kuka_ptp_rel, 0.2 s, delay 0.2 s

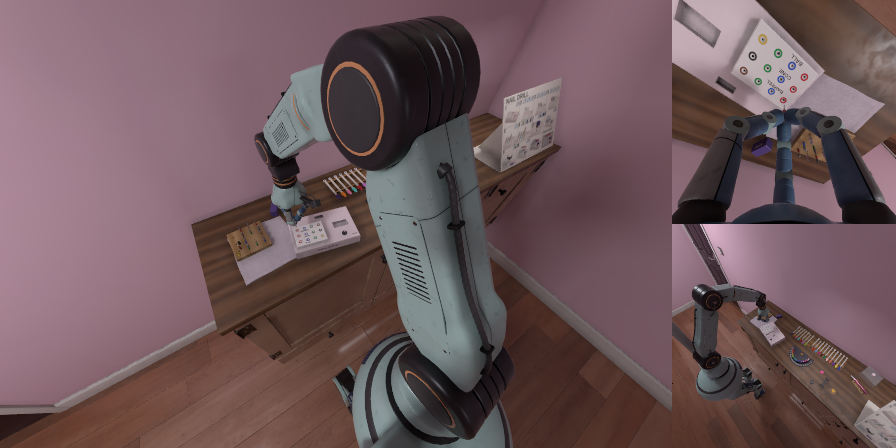R joints -6 21 102 -1 50 -80, 477 50 118, 0 -1 -100, 5 100 -1, 2, tips 0 -8 146, 8 4 146, -8 5 146. Torso joints 290. Base. Head -31 52. Camera 36 171 645, 53 -32 -78, -52 -85 0

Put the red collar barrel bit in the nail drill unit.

PTP_REL {A1 0.08, A2 0.57, A3 0.10, A4 0.00, A5 -0.66, A6 -0.06}
GRIP(0.0)
